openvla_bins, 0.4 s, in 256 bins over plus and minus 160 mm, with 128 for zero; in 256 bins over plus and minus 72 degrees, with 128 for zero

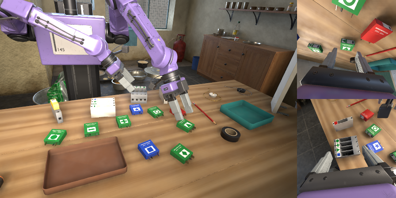R -79 -68 761, 61 67 43, 9 48 -87, 94. L 129 51 616, 36 93 8, 66 -31 68, 58. Camera 382, 7 -88 -47

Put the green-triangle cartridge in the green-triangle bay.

127 146 139 128 128 128 255 126 146 138 128 128 128 157
